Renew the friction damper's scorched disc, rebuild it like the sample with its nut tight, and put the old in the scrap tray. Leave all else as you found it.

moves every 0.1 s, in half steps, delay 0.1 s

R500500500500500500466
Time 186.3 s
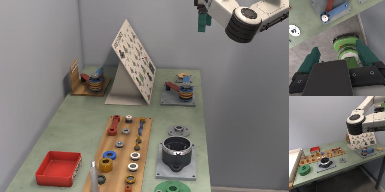C526 R559609625500600500536500593094e579586553

R499504498500506500500
R496514498500514500500e507500493
R491532497500528500500e512500490
R485550491500546500500e521502481
R478572488500566500500e526504478
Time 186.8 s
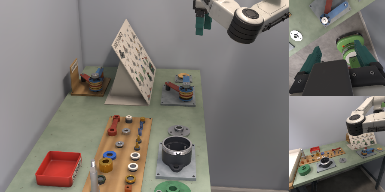C526 R557615624500600500555500584077e582586551

R473588484500582500500e528506477
R470598484500592500500e524508482
R469602482501596502500e521518489
R472592482501588502500e517526494
R477576486501574502500e514528496
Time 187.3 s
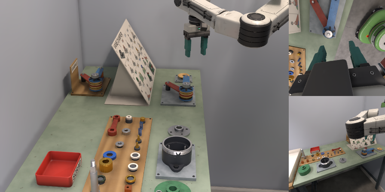C526 R549641620500600500598500519060e587590547

R482554490500554500500
R488536493500534500500
R493518497500518500500
R497506499
hold
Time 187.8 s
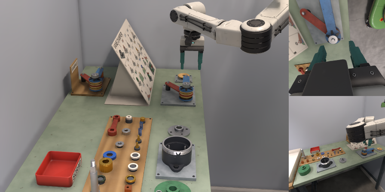C526 R546650618501600500600499490060e588593547

hold
hold
hold
R500500500500514500488
R499504498500530500500
R497510499500552500500
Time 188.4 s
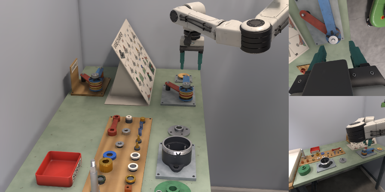C526 R546650618500600500597499475060e588593547

R496514498501574502500
R494518499501592502500e497486499
R493520497500600500500e494482499
R493520497500604500500e494486502
R493520497500604500500e496490501
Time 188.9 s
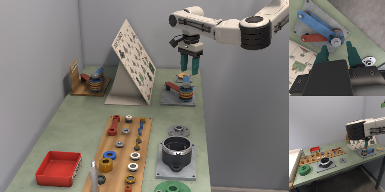C526 R545656617500600500544500410048e587590547

R493520497500604500500e496490501
R494520499500604500500e496490501
R493522497501600502500e497492502
R493528497501590502500
R496538498500560500500
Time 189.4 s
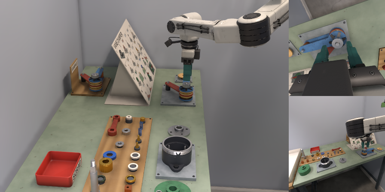C526 R543661617500600500465500406048e586588548

R500544500500528500500
R500532500
R500516500500502500460
R501506502500500500460
R501502502500500500460
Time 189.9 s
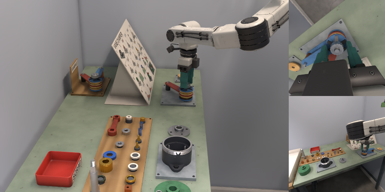C526 R543669617500600500453500412048e586592549

hold
R500498500500500500460
R500498500500500500463
R500498500
hold
R500498500500492500500
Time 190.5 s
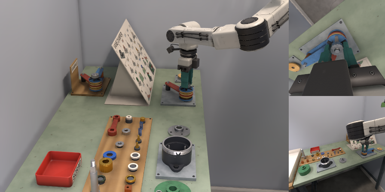C526 R543669617500600500453500412033e586592549

R500498500500450500500
R500498500500404500500
R500498500500382500500e508528502
R500498500500378500500
R500498500500378500500
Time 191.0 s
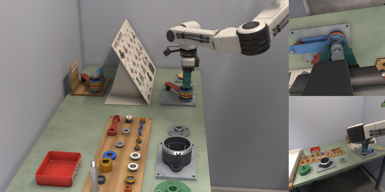C526 R543668617500600500519500402033e588598549

R500498500500378500500
R500498500500378500500e512534504
R500498500500378500500
R500498500500380500500
R500498500500380500500
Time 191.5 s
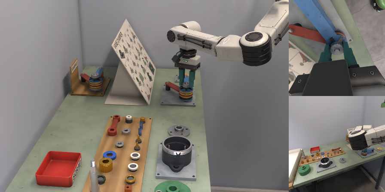C526 R543668617500600500597500474033e592608550

R500498500500378500500e514538510
R500498500500378500500
R500498500500378500500
R500498500500378500500
R500498500500378500500
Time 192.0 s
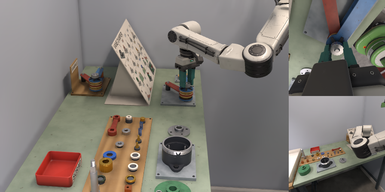C526 R543668617500600500566500575033e596620554

R500498500500378500500e517546522
R500498500501378502500
R500498500501380502500
R500498500500380500500e516548532
R500498500500378500500
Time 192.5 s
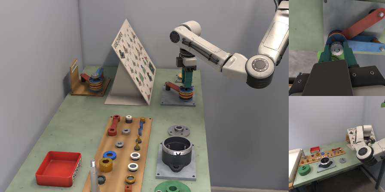C526 R543668617500600500462500593033e600633562

R500498500500378500500e514542536
R500498500500378500500e509524521
R500498500500378500500e502508506
R500498500500388500500e500502500
R500498500500428500500e502500499
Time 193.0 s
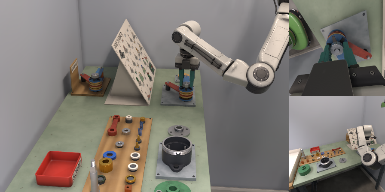C526 R543668617500600500400500507033e602639567

hold
hold
hold
R500500500500500500510
R500500500500500500508
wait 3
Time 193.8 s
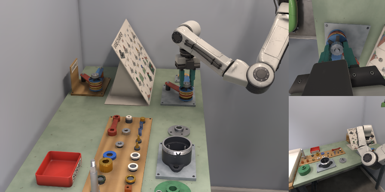C526 R543668617500600500401500485038e602639567

hold
R501498502501526502500e490472473
R501498502500572500500e482446454
R501498497500604500500
R500500500500616500500e483448463
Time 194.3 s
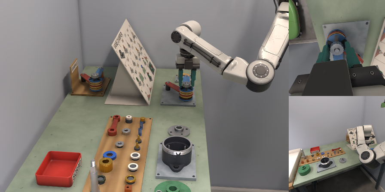C526 R543668617500600500404500529041e600631560

R500500500500620500500
R500498500500622500500
R500498500500622500500e484448475
R500500500500620500500
R500500500500620500500
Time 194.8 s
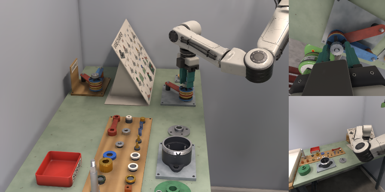C526 R543668617499600500473500596041e595617553

R500500500500622500500e485454484
R500498500500622500500
R502498499499622498500
R503498501499620498500e483454489
R501500502500614500500e490472495
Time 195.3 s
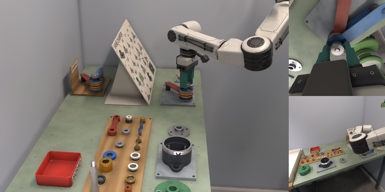C526 R543668617500600500574500567041e591605550

R500500500500612500500
R500500500500616500500
R500498500500620500500
R500498500500622500500
R500500500500622500500
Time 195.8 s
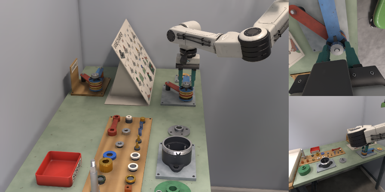C526 R543668617500600500594500467041e588598549

R501500502500620500500e487464499
R500498500500620500500
R500498500500622500500
R500500500500622500500
R500500500500618500500
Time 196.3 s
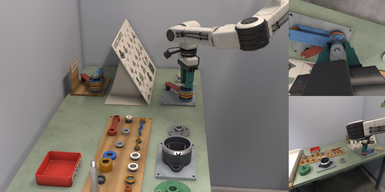C526 R543668617500600500512500401041e585590549

R500498500500606500460
R500498500500564500500e500498500
hold
hold
R500500500500500500500
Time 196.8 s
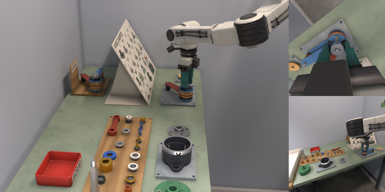C526 R543668617500600500453500412034e585589549

hold
R500500500500490500500
R500500500500446500500
R500500500500402500500
R500500500502382499500e509526499
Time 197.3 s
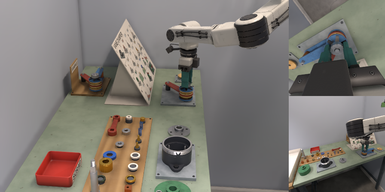C526 R543668617500600500488500401033e586592549

R500500500502378499500
R500500500500378500500
R500500500500378500500
R500500500501378502500
R500500500501378502500e514532503
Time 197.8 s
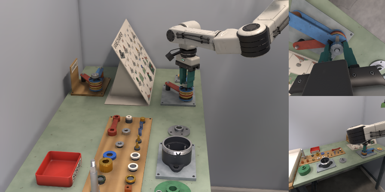C526 R543668617500600500577500437033e589600549

R500500500501380502500
R500500500501380502500
R500500500501378502500
R500500500500378500500e516540506
R500500500500378500500
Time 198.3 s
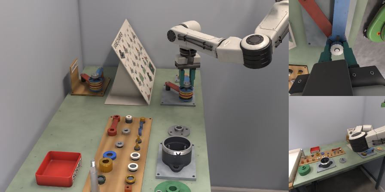C526 R543668617500600500586500551033e592610551

R500500500500378500500
R500500500500378500500
R500500500500378500500e515544519
R500500500500378500500
R500500500500378500500
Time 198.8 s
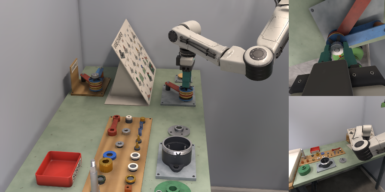C526 R543668617500600500492500600033e597622555

R500500500500380500500e516548528
R500500500500380500500
R500500500500378500500
R500500500500378500500e515548538
R500500500500378500500e512538530
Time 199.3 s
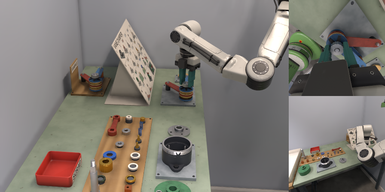C526 R543668617500600500412500547033e601636564

R500500500500390500500e506520517
R500500500500434500500
R500500500500476500500
hold
hold
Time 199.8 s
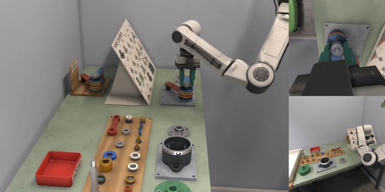C526 R543668617500600500401500485033e602639567

R500500500500502500510
R500500500500500500508
R500500500500500500500
hold
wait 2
R500498500500512500500e495484484
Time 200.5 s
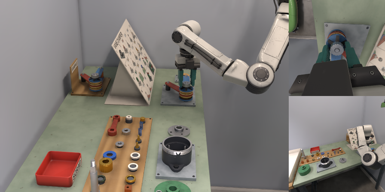C526 R543668617500600500401500485041e602639567

R500498500500552500500e485454459
R500500500500592500500
R502500499500614500500e484444460
R501500502500620500500
R500498500500620500500e484448468
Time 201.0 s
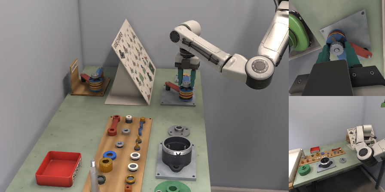C526 R543668617500600499414500551041e598626557

R500500500500620500500
R502498499500622500500
R500498500500622500500e484450479
R500500500500622500500
R500500500499620498500
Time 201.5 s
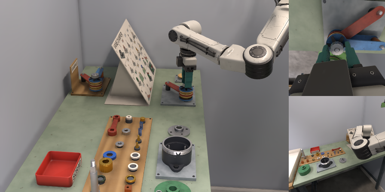C526 R543668617499600500519500598041e594613551

R501500502499620498500e483456489
R500498500500620500500
R500498500500618500500
R500500500500614500500e492478495
R500500500500614500500
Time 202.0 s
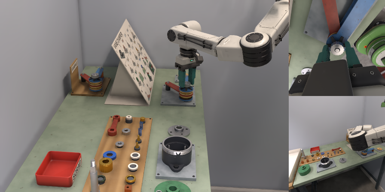C526 R543668617500600500592500539041e590603549

R503500501500618500500
R500498500500620500500
R500498500500622500500
R500498500500622500500e486462500
R503500501500622500500
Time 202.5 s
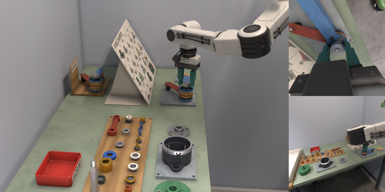C526 R543668617500600500577500436041e587595548

R500500500500622500500
R500500500500620500500
R500498500500618500500
R502498499500616500460
R500498500500584500500
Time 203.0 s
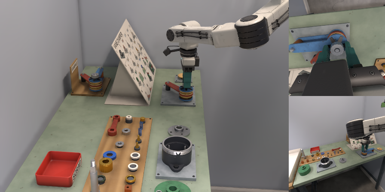C526 R543668617500600500478500402041e585588548

R500500500500538500500
hold
R500500500500498500500
R500500500500464500500
R500500500500416500500
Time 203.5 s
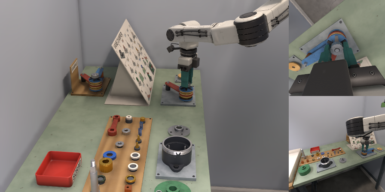C526 R543668617500600500455500410033e585588549

R500500500500386500500
R500500500500378500500
R500500500500378500500
R500500500500378500500
R500500500500378500500
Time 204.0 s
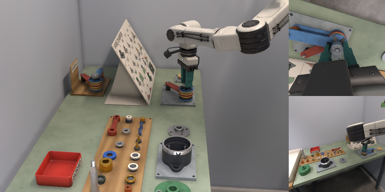C526 R543668617500600500554500416033e588597549

R500500500500380500500e511532502
R500500500500380500500
R500500500501378502500
R500500500501378502500e516540506
R500500500500378500500
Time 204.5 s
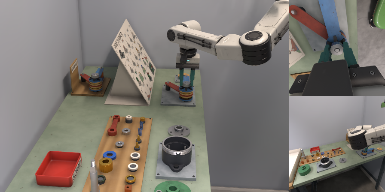C526 R543668617500600500599500511033e591607550

R500500500500378500500
R500500500500378500500e515542512
R500500500500378500500
R500500500500378500500
R500500500500378500500e518546520
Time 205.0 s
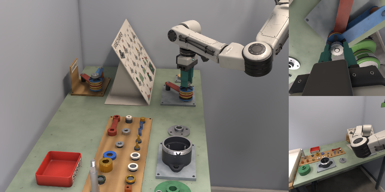C526 R543668617500600500534500594033e595619554

R500500500500378500500
R500500500500380500500
R500500500500380500500e516548528
R500500500500378500500
R500500500500378500500
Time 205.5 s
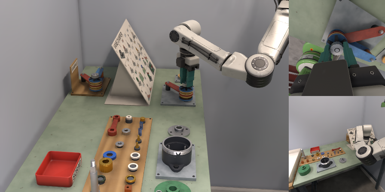C526 R543667617500600500431500572033e600632561

R500500500500378500500e515546538
R500500500500380500500e508528523
R500500500500414500500e504510509
R500500500500462500500
hold
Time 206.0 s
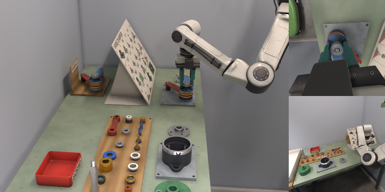C526 R543667617500600500401500487033e602638567

hold
R500500500500500500510
R500500500500500500508
hold
hold
R501500502500514500500e494482483
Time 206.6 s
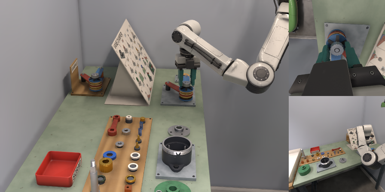C526 R543668617500600500401500485043e602638567

R501500502500556500500e484454460
R500498500500596500500
R500498500500616500500e483444459
R500500500500620500500
R501500497500620500500
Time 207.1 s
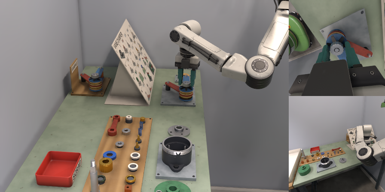C526 R543668617500600500422500562041e597625557

R500498500500622500500e485450474
R500498500500622500500
R500500500500620500500
R501500502500620500500e485454484
R501498502500622500500
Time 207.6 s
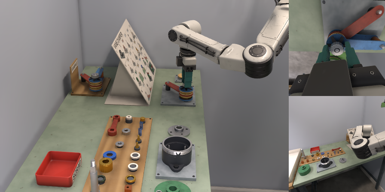C526 R543668617500600500510500600041e593613551

R500498500500622500500
R500500500500620500500
R500500500500616500500
R500500500500614500500
R500498500500616500500
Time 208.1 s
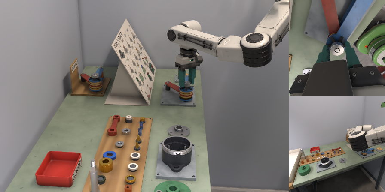C526 R543668617500600500593500537041e590603549

R503498501500618500500
R500498500500620500500
R500500500500622500500
R500500500500622500500
R502500499498620501500e489466498
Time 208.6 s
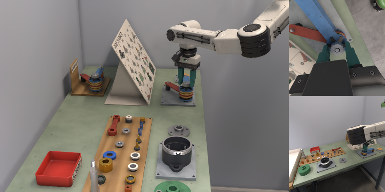C526 R543668617500600500568500426041e587595548

R500498500500620500500
R500498500500622500500
R500498500500620500500
R501500502500614500460
R500500500500578500500
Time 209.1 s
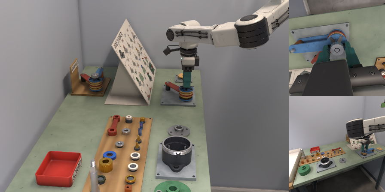C526 R543667617500600500476500403041e585588549

R500500500500532500500
hold
hold
R500498500500500500500
R500498500500498500500
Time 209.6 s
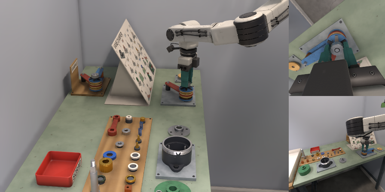C526 R543668617500600500453500412033e584588549

R500498500500460500500
R500498500500412500500
R500498500500386500500
R500498500500380500500
R500498500500378500500
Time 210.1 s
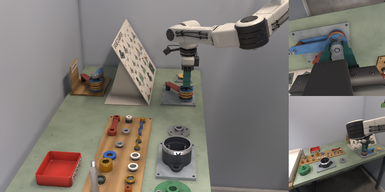C526 R543668617500600500514500401033e586593548

R500498500501378502500
R501498502501378502500
R501498502500378500500e511532502
R501498502500378500500
R500498500501380502500
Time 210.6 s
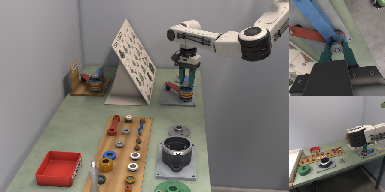C526 R543667617500600500595500470033e590603549

R500498500501380502500e516538506
R500498500500378500500
R500498500500378500500
R500498500501378502500e515542512
R500498500501378502500
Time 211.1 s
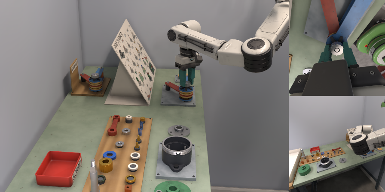C526 R543667617500600500561500579033e594614552

R500498500500378500500
R500498500500378500500e515544519
R500498500500378500500
R500498500500378500500
R500498500500378500500e517548530
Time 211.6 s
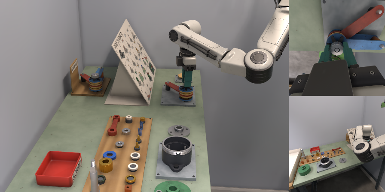C526 R543667617500600500466500594033e598627558

R500498500500380500500
R500498500501380502500
R500500500501378502500e514546536
R500500500500382500500e507526522
R500500500500418500500e503508508
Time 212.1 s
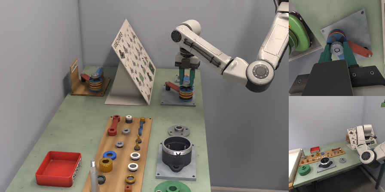C526 R543667617500600500400500501033e601638566

hold
R500500500500492500500
hold
hold
R500500500500502500510
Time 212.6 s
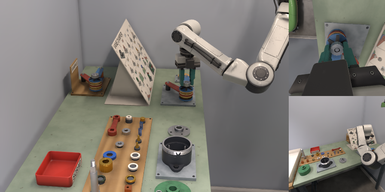C526 R543667617500600500401500485033e602638566

R500500500500502500509
hold
hold
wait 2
R501500502500520500500e494480480
R501498502500562500500e484452458
